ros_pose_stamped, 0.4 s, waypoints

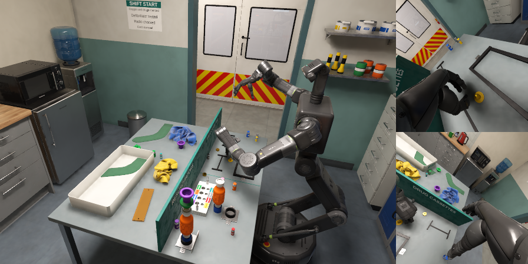R 418 -132 391, 0 0 -100, 100 0 0, 96, tips 15 -12 123, 21 106 124, 4 106 125, -13 107 122, -28 104 102. L 440 61 58, 0 0 -100, 20 98 0, 26, tips 15 -27 125, 24 -67 126, 6 -68 125, -10 -41 66, -22 -39 59. Base. Camera 171 1434 1009, 29 -81 -50, -94 -35 3
right_pose: {position: {x: 0.4176, y: -0.1317, z: 0.3910}, orientation: {x: 0.707, y: 0.707, z: 0.001, w: 0.001}}
right_gripper: {position: 0.0960}
right_thumb: {thumb_x: 0.0149, thumb_y: -0.0120, thumb_z: 0.1231}
right_index: {index_x: 0.0211, index_y: 0.1056, index_z: 0.1242}
right_middle: {middle_x: 0.0039, middle_y: 0.1063, middle_z: 0.1253}
right_ring: {ring_x: -0.0125, ring_y: 0.1067, ring_z: 0.1216}
right_little: {little_x: -0.0281, little_y: 0.1044, little_z: 0.1022}
left_pose: {position: {x: 0.4404, y: 0.0610, z: 0.0581}, orientation: {x: 0.101, y: 0.995, z: 0.000, w: 0.001}}
left_gripper: {position: 0.0259}
left_thumb: {thumb_x: 0.0151, thumb_y: -0.0266, thumb_z: 0.1248}
left_index: {index_x: 0.0240, index_y: -0.0674, index_z: 0.1257}
left_middle: {middle_x: 0.0061, middle_y: -0.0676, middle_z: 0.1253}
left_ring: {ring_x: -0.0103, ring_y: -0.0407, ring_z: 0.0660}
left_little: {little_x: -0.0216, little_y: -0.0389, little_z: 0.0593}
base: {forward: 0.0000, left: 0.0000, turn_left: 0.000}

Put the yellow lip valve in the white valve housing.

right_pose: {position: {x: 0.4178, y: -0.1315, z: 0.3910}, orientation: {x: 0.708, y: 0.707, z: -0.001, w: -0.001}}
left_pose: {position: {x: 0.4293, y: 0.0673, z: 0.0529}, orientation: {x: 0.101, y: 0.995, z: 0.000, w: 0.000}}
left_gripper: {position: 0.0249}
left_thumb: {thumb_x: 0.0151, thumb_y: -0.0267, thumb_z: 0.1248}
left_index: {index_x: 0.0238, index_y: -0.0669, index_z: 0.1249}
left_middle: {middle_x: 0.0061, middle_y: -0.0669, middle_z: 0.1256}
left_ring: {ring_x: -0.0103, ring_y: -0.0407, ring_z: 0.0662}
left_little: {little_x: -0.0210, little_y: -0.0394, little_z: 0.0583}
base: {forward: 0.0001, left: 0.0000, turn_left: 0.000}
